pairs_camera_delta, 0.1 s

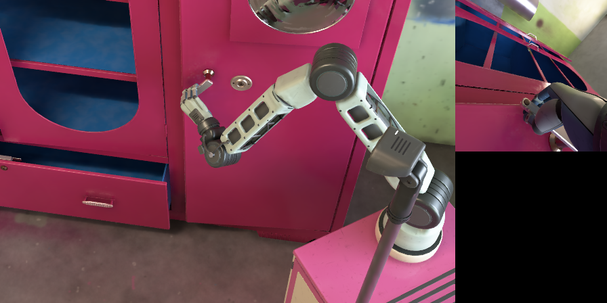R -104 -172 2095, 0 -73 68, -79 -42 -45, 0, tips 14 37 101, 18 44 104, 4 39 101, -10 40 101, -24 49 92. Camera 2444, 3 -60 -80

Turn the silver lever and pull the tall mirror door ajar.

position x=+0 y=+21 z=-16 rotation rx=-0.4 ry=-2.2 rz=-2.4 thumb thumb_x=+5 thumb_y=+32 thumb_z=-22 index index_x=-2 index_y=-21 index_z=-11 middle middle_x=+0 middle_y=-3 middle_z=-1 ring ring_x=+1 ring_y=-3 ring_z=-2 little little_x=+1 little_y=-3 little_z=+0
